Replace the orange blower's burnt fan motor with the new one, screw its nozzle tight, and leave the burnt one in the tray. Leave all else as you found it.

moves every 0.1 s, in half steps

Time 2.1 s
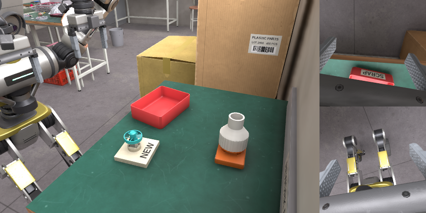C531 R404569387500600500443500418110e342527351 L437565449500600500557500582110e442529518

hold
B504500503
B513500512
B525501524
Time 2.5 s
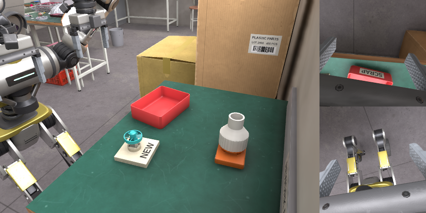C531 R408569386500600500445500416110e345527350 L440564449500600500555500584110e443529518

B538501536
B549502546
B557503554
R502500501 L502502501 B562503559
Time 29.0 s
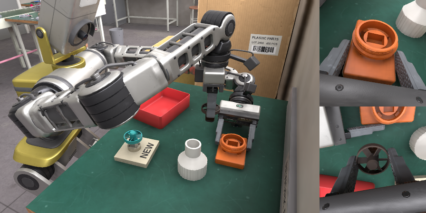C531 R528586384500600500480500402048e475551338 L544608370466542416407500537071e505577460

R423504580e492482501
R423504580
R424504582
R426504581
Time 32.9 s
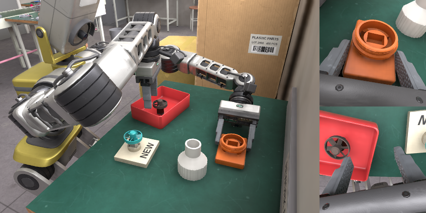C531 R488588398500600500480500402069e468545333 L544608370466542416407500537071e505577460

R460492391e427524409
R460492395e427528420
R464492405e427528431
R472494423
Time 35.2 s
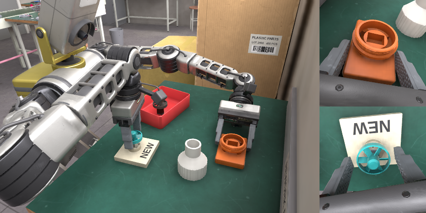C531 R477600372500600500480500402066e447560308 L544608370466542416407500537071e505577460

hold
hold
hold
R500498500
R500486500
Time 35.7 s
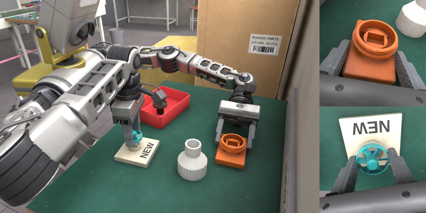C531 R477600372500600500480500402048e447560308 L544608370466542416407500537071e505577460

R500472500e495480504
R502456499
R510444498
R527444497
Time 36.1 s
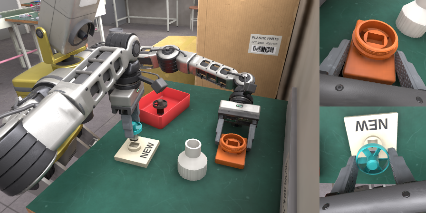C531 R478592372500600500480500402048e447556310 L544608370466542416407500537071e505577460

R549454497
R581476496e535484526
R604494495e539482531
R616502492e543486536
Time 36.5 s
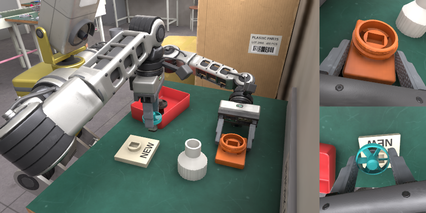C531 R494585371499600500480500402048e454552315 L544608370466542416407500537071e505577460

R620504491e549494540
R621506492499498498500e557500548
R621506492e558500554
R619506493
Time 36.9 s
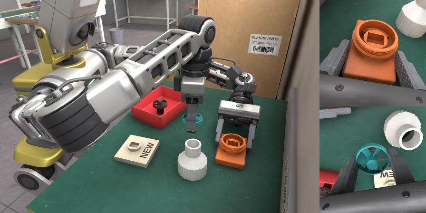C531 R519586369499600500481500402048e466551326 L544608370466542416407500537071e505577460

R614506493
R597512494
R576518494499498498500
R548524495
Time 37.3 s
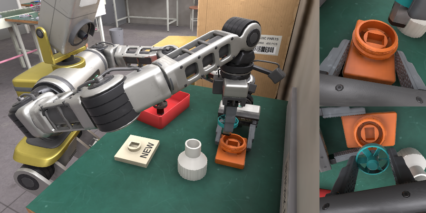C531 R540588368499600500481500402048e477553339 L544608370466542416407500537071e505577460

R525524498
R511516500
hold
hold
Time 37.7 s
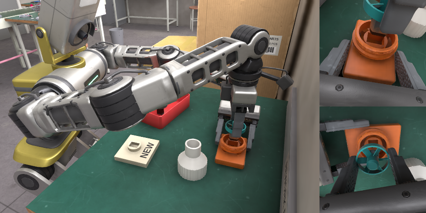C531 R543592368500600500481500402048e479555341 L544608370466542416407500537071e505577460

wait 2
R499508498502502499500
R498518496500504500500
R499522498500504500500
R500518500
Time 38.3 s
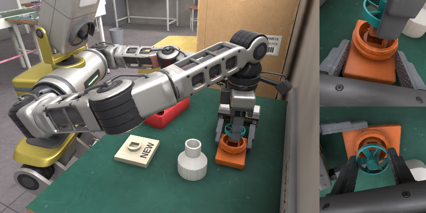C531 R543595368500600500479500402048e478556340 L544608370466542416407500537071e505577460

R500516500
R500514500
R500510500
hold
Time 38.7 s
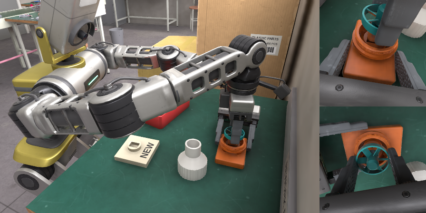C531 R543597368500600500479500402048e478557339 L544608370466541415407500537071e505577460

hold
hold
R500512500
R500520500
R499524498
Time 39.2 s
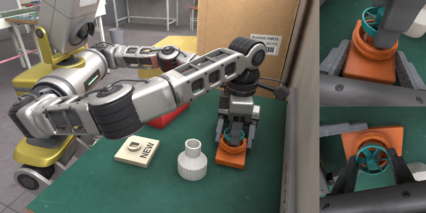C531 R543598368501600500479500402048e478558338 L544608370466541415407500537071e505577460

R499528498
R499532498
R500530500
R500530500
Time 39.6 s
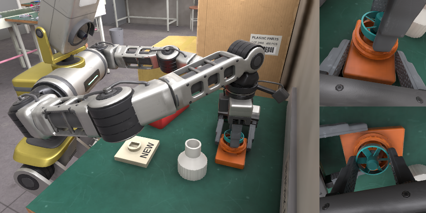C531 R543599368501600500479500402048e478558338 L544608370466541415407500537071e505577460

hold
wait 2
R499516498
R499508498
R499502498
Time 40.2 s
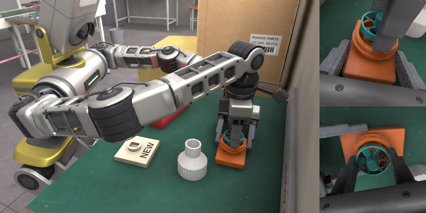C531 R543600368501600500479500402048e478559338 L544608370466541415407500537071e505577460

R500500500
R500498500
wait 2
R500498500
hold
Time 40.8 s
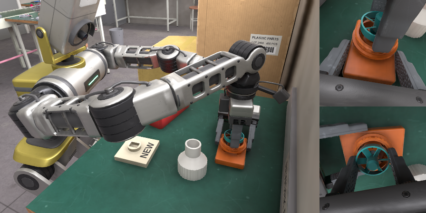C531 R543599368500600500479500402048e478558338 L544608370466542416407500537071e505577460

hold
R500498500500500500518
hold
hold
